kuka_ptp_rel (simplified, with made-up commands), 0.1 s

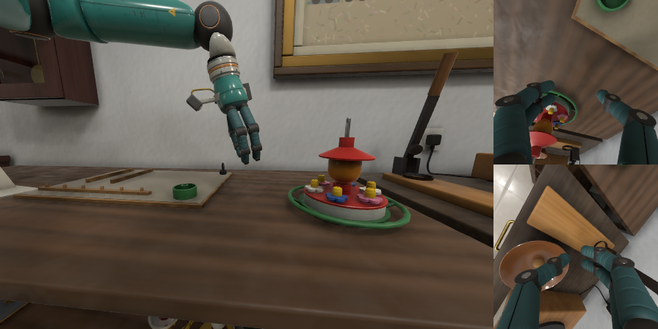R joints 131 66 -100 63 -56 68 134, 694 -243 160, 25 31 -92, 36 85 39, 15, tips 0 -17 145, 12 16 147, -12 16 147. L joints 120 93 -82 123 -78 72 105, 468 234 109, 17 -18 -97, 68 74 -2, 63, tips 0 40 145, 12 -39 146, -12 -39 146. Torso joints 366. Base. Head 31 10. Camera 172 49 144, 84 51 -17, 52 -85 0

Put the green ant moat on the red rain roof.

R: PTP_REL {A1 -0.01, A2 -0.04, A3 0.00, A4 -0.05, A5 0.00, A6 0.01, A7 -0.01}
R: GRIP(15.3)
L: PTP_REL {A1 -2.04, A2 4.18, A3 -0.35, A4 1.08, A5 0.20, A6 -1.43, A7 -3.70}
L: GRIP(62.9)
